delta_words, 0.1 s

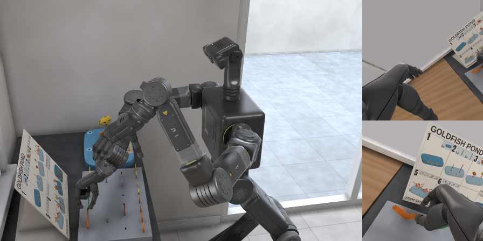R -326 983 1197, -4 96 -27, -100 -6 -7, 8, tips 15 30 125, 15 64 125, 6 43 74, -10 40 66, -22 39 59. L -154 607 954, 0 100 0, 98 0 20, 96, tips 15 12 123, 21 -106 124, 4 -106 125, -13 -107 122, -28 -104 102. Base. Camera 1089, 1 46 89, 100 -3 0

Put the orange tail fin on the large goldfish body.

R right 2 down 19 away 1 tipleft 1 close 8t500506500i501495500m500500500r500500500l500500500 L right 0 tipaway 0 B500500500
